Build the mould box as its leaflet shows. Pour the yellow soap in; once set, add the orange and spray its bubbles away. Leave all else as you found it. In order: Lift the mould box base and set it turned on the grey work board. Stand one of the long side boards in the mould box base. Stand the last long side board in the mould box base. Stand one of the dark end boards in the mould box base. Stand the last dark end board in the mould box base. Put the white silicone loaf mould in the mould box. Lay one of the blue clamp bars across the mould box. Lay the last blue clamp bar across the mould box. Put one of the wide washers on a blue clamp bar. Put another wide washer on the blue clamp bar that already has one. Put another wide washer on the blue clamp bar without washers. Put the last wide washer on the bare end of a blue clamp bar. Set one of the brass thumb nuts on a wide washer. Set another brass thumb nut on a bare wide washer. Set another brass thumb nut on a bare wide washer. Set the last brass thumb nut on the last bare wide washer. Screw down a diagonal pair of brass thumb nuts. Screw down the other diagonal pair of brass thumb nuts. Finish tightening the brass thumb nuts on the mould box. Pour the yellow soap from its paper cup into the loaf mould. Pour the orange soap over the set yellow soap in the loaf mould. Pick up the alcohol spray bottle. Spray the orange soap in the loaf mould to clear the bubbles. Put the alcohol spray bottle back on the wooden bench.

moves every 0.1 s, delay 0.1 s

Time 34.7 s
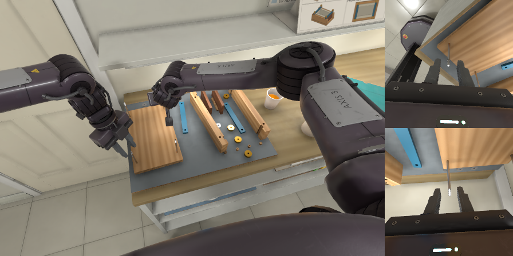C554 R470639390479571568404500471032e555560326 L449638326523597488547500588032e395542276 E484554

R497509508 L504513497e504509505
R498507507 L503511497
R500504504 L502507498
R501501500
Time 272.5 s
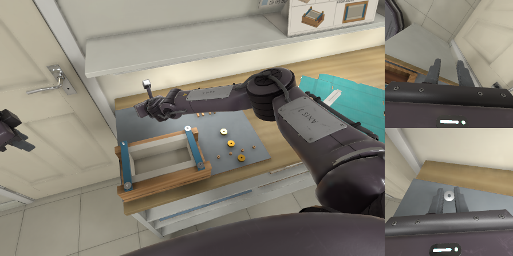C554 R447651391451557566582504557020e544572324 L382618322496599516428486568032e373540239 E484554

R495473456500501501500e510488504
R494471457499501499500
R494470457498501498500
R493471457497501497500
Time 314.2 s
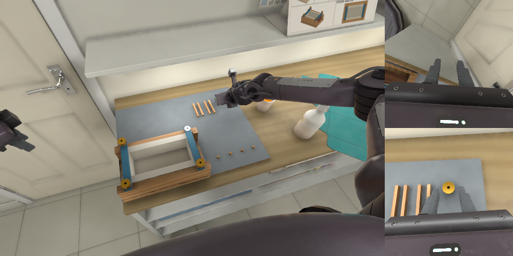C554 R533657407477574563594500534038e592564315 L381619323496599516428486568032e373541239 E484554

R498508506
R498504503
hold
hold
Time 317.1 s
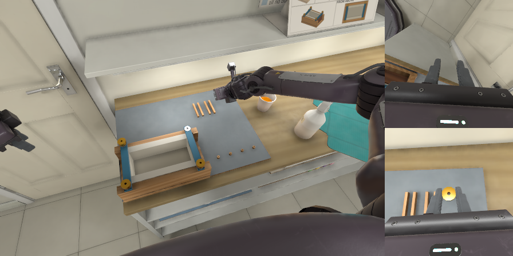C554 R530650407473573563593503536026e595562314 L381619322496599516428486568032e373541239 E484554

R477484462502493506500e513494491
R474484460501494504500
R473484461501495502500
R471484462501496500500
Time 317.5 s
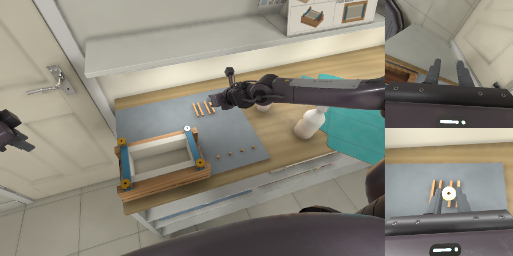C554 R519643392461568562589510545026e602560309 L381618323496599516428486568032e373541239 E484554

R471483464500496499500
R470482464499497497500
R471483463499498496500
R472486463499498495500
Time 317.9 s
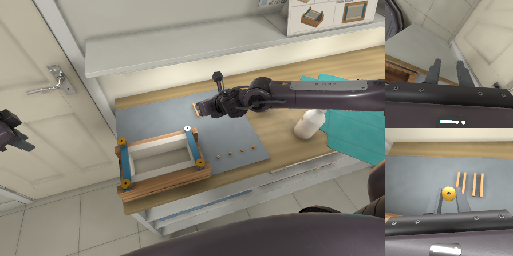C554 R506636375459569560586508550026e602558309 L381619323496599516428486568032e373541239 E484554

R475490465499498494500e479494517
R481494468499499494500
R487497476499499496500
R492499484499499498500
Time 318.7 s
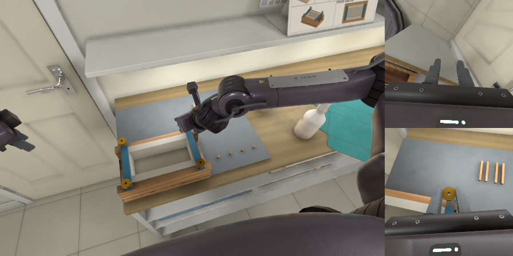C554 R493631356464574557585500553026e592556316 L381619323496599516428486568032e373541239 E484554

hold
R502500497
R503501496
R504502495
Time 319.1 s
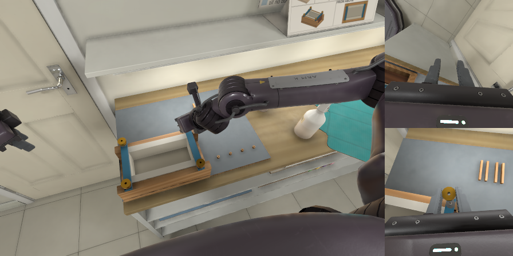C554 R494631355464574557585500553026e593556316 L381619323496599516428486568032e373541239 E484554

R504501495
R503501495500500499500
R503501495
R503501495
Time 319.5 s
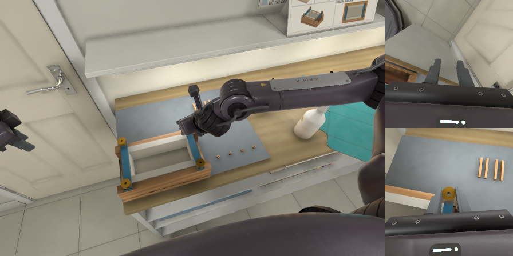C554 R495632354465574557585500553026e593556316 L381619323496599516428486568032e373541239 E484554

R503502496
R502503497
R502504498
R502504499
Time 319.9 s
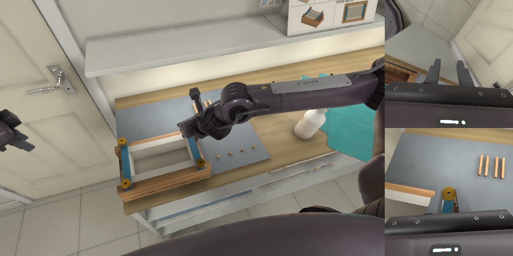C554 R495634353465575557585500552026e594557315 L381619323496599516428486568032e373541239 E484554

R501504500
R501504499
R501504499
R501502499
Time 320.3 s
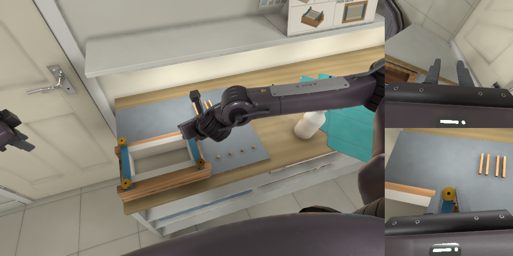C554 R496636353465575557585500552026e594558315 L381619323496599516428486568032e373541239 E484554

hold
hold
R501500499500500500513
hold
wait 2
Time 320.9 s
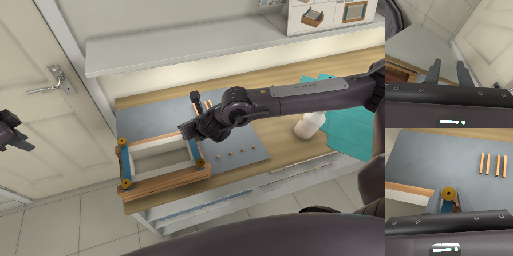C554 R496636353465575557585500553038e594558315 L381619323496599516428486568032e373541239 E484554

hold
hold
R503495496 L506499497501499499506
R506488491 L515501493502497497500e499497494
R508484488 L527502487503494496500e499497492
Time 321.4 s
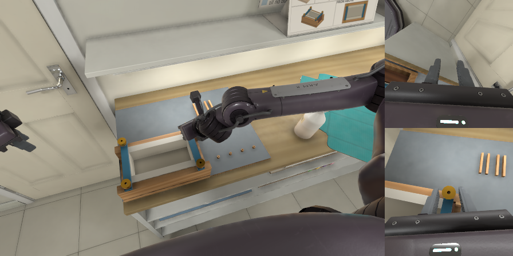C554 R496635351465575557585500553039e594558315 L383619322497598517427486567032e373541238 E484554

R508485488500498499500 L538503482503491494500e497502487
R506489491500495496500 L545504479503489493500
R503494495500490492500 L548504479502488493500
R500498499501485489500 L549505479501488493500
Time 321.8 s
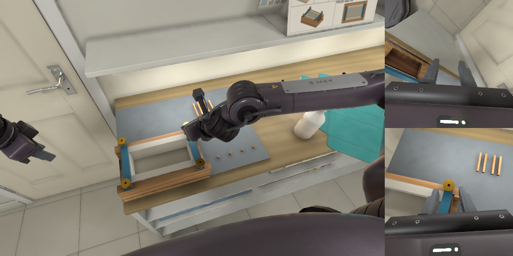C554 R498630348465576555582496557039e597555314 L400620315503598522417490555038e371542233 E484554

R499500500500481486500 L549506481500488493500
R499500500500478484500e487486508 L550506482498487494500
R499499501500476484500 L551505484496485495500
R499500501500475485500 L552506485494484497500e511492541
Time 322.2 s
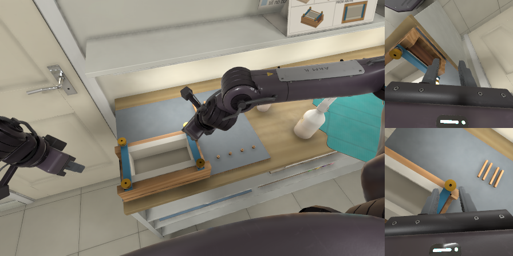C554 R498630348467583545558480579039e594551316 L422623307507597521407499538038e372543234 E484554

R499501501500475485500 L552508487491483498500e518488552
R499500502500475486500 L549509490490483500500e524489557
R499500503499475486500 L544510491489484502500e531487557
R499500502499475487500 L535509491490487503500e532489548
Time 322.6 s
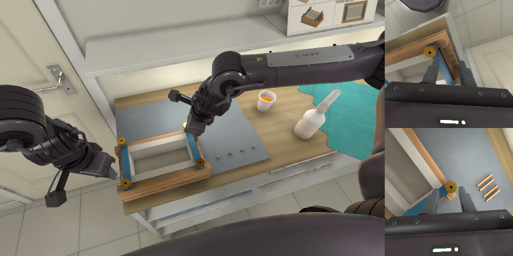C554 R497630349472590532518472594039e588546318 L443627301504599510401503513038e379539254 E484554

R498500501499474487500 L523506492493491503500e524496532
R498500500498473488500 L513504494496494501500e514500517
R498499501498474488500 L505501497e507501507
R498498501498474489500
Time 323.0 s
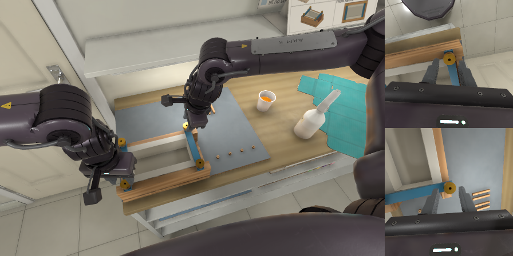C554 R496630350479596520474475593039e580542321 L452630299500600500400500500038e389536269 E484554

R499499501497473489500
R500499501497473490500
R500499501496473491500
R501499500496474491500
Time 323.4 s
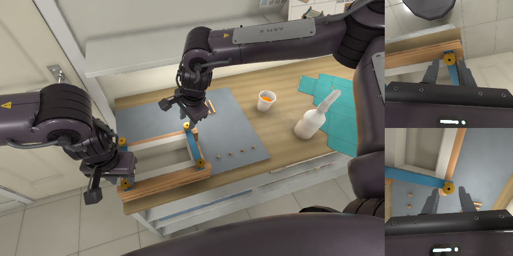C554 R496630351489599509436486575039e572538324 L452630299501600500400501500038e390536269 E484554

R501499500496476492500
R501499500496481494500
R500499499497487496500
R500499499499493498500
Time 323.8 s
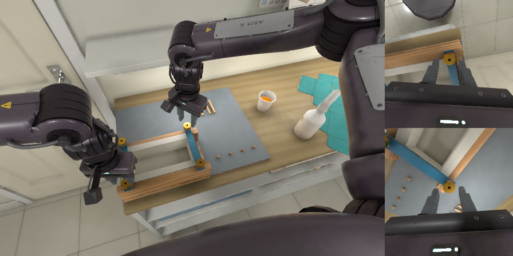C554 R496630351498600500414498551039e563535325 L452630299501600500400501500038e390536269 E484554

R501500499500497499500
hold
hold
hold
hold
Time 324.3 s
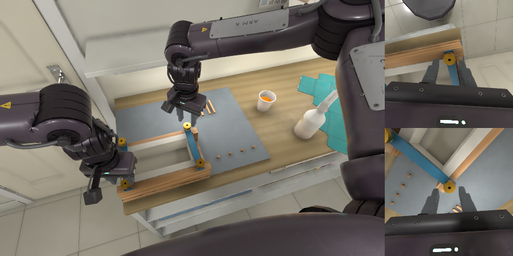C554 R496630351500600500412500547039e561535325 L452630299501600500400501500038e390536269 E484554

L500500499
L499500499
hold
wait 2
R500505499 L501505499
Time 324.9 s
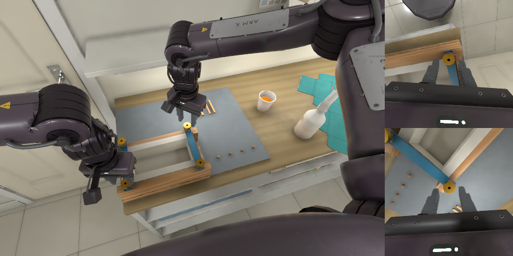C554 R496630351500600500412500547039e561535325 L452630299501600500400501500038e389536269 E484554

R500511499 L500511499500500501500
R500513500 L500513499
R501512500 L500512499
R501511499 L500511499
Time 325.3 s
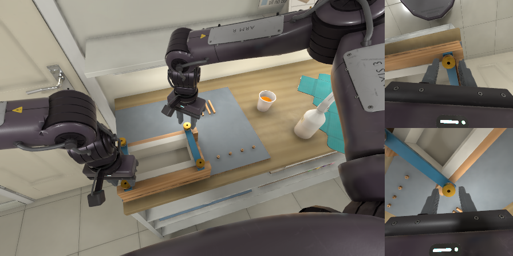C554 R496635352500600500412500547039e560537325 L452635299500600500400500500038e390538270 E484554

R500508498 L501509499
R500504498 L501505498
L500501499500500500500
hold
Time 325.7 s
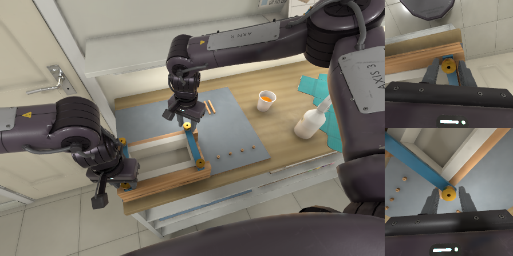C554 R496638351500600500412500547039e560539326 L452638299500600500400500500038e390540271 E484554

R501499499500500500462 L500499499500500500462
hold
hold
hold
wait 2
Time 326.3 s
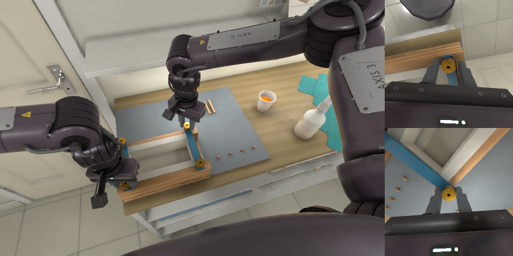C554 R496638351500600500412500547027e560539326 L452638299500600500400500500038e390540271 E484554

hold
hold
hold
hold
R501500499500522500500 L500499499500522500500
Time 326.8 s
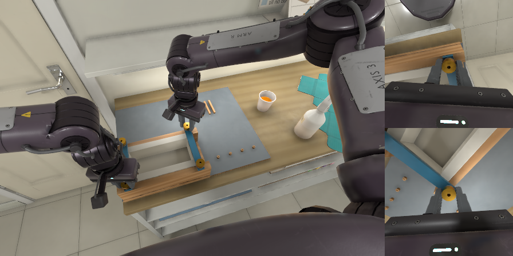C554 R496638351500600500412500547027e559539326 L452638299500600500400500500026e390540271 E484554

R501500499500544500500 L500499499500544500500e504492502
R501500499500552500500 L500499499500551500500
R501500499500552500500e497505501 L500499499500552500500
R501500499500551500500e498499500 L500499499500552500500
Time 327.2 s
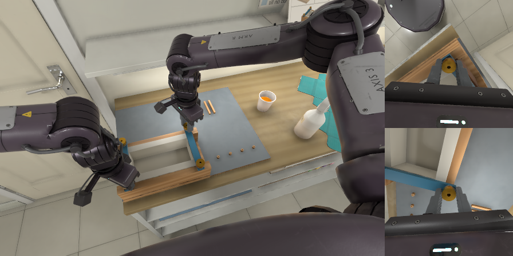C554 R496638351500600500447500585027e561542326 L452638299500600500414500550026e391538272 E484554

R501500499500552500500e496499500 L500499499500551500500
R501500499500552499500e497500500 L500499499500551500500
R501500499500551500500e496500500 L500500499500552500500e505490502
R501500499500551500500e496502501 L500500499500552500500
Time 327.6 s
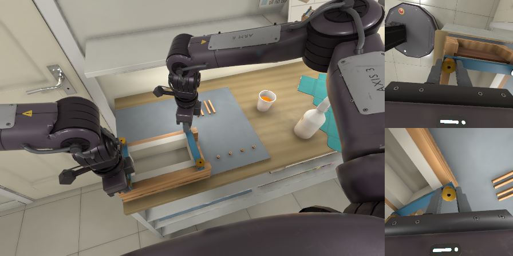C554 R496638352500600500523500597027e560541326 L452638299500600500474500597026e392534272 E484554

R501500499500552499500e497504501 L500500499500551500500
R501500499500552500500e498501500 L500500499500552500500
R501500499500552500500e498500500 L500500499500552500500
R501500499499552500500e497499500 L500500499500552500500
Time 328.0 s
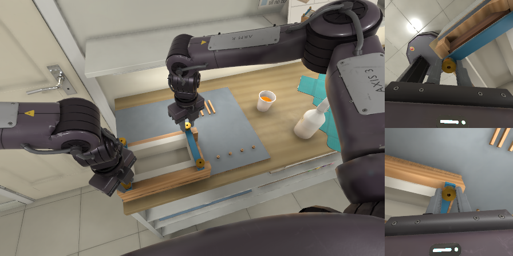C554 R496638352500600500585500552027e561542326 L452638299500600500551500586026e395530273 E484554

R501500499499551500500 L500500499500551500500
R501500499500551500500e496502501 L500500499500551500500
R501500499500552500500 L500500499500552500500
R501500499500552500500e496500500 L500500499500552500500e501499500
